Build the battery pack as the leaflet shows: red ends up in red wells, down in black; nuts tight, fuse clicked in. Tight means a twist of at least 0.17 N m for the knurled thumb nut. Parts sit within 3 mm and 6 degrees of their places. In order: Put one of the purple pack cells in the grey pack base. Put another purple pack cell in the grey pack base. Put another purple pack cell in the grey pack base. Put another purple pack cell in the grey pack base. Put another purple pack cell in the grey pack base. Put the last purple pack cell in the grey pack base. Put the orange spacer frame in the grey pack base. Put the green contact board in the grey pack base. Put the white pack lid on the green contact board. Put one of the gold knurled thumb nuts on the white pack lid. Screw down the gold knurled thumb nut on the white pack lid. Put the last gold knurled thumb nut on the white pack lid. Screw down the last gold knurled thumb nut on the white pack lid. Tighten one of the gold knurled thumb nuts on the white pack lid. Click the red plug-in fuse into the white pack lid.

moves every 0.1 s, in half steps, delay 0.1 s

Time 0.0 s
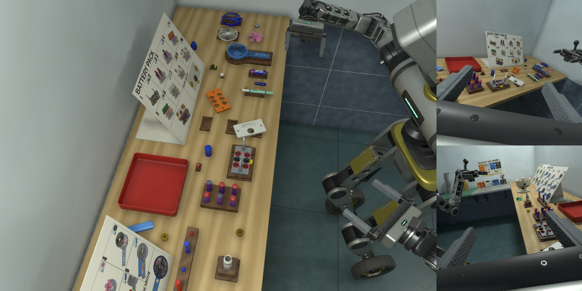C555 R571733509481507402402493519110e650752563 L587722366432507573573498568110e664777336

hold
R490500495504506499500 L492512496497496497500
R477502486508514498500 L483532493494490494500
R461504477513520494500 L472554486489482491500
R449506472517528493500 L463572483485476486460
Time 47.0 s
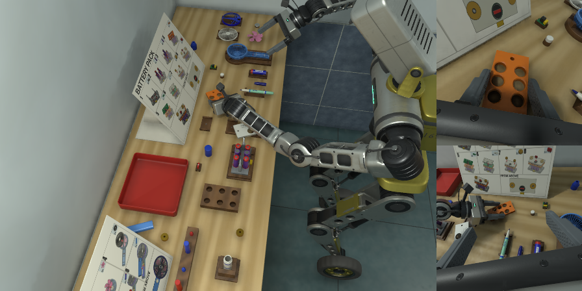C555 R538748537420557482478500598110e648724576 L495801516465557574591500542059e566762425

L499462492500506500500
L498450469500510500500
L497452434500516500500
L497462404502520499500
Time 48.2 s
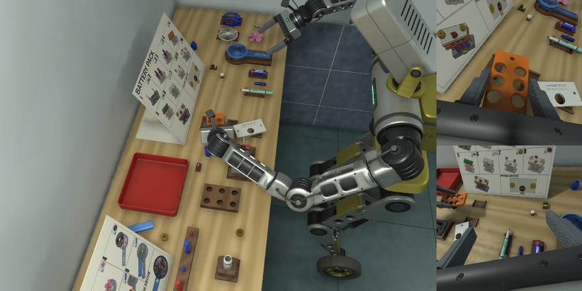C555 R538748537420557482478500598110e648724576 L494781466495557582600500506059e559764388

L495474392500522500500
L495474399502522499500
L497476404502520499500
L498482423500516500500
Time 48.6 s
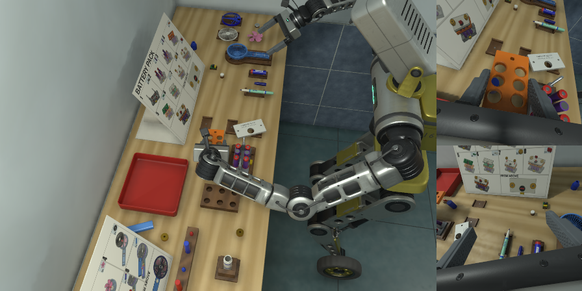C555 R538748537420557482478500598110e648723576 L494775443508557582600500490059e557759379

L497486446500510500500
L498492469499506498500
hold
hold
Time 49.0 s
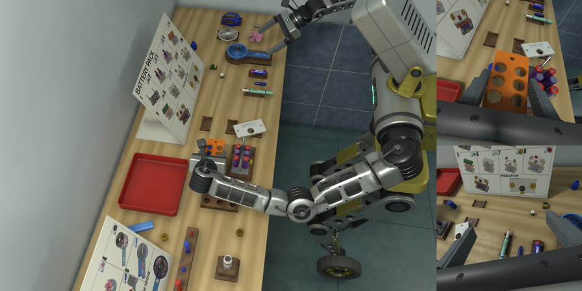C555 R538748537420557482478500598110e648724576 L493773433514557581599500483059e556754375

hold
L524502509
L548504518
L561506520
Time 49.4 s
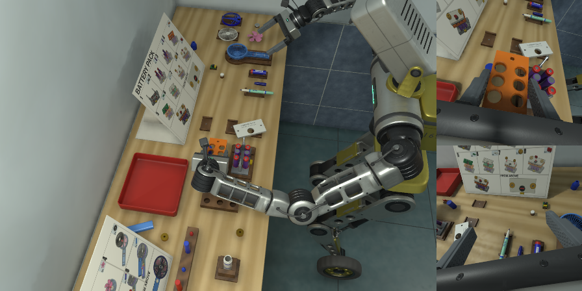C555 R538748538420557482478500598110e648723576 L497773434514557581599500483059e557755374

L566504523500500500500
L567504525e539544479
L565504525500500500500e535538485
L554504518e529528486
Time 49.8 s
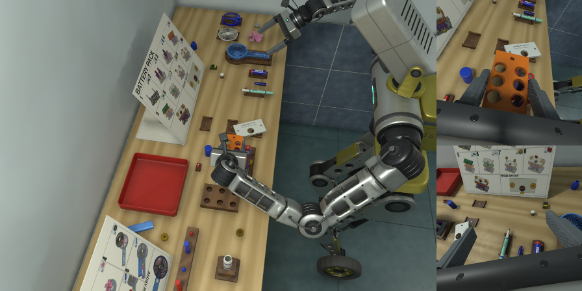C555 R538748537420557482478500598110e648724576 L511774439513558581599500484059e565765368

L540504512
L520508508
L505512503
L500516500
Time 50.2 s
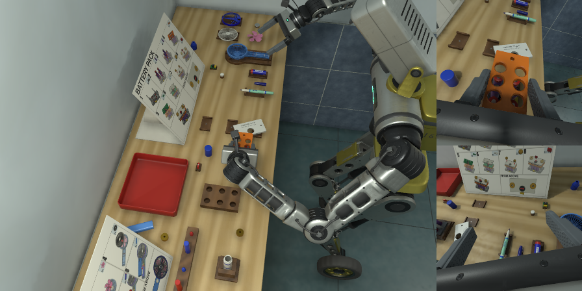C555 R538748537420557482478500598110e648724576 L518775442513558581599500484059e570770366

L500520500
L500524500
L500528500
L500530500
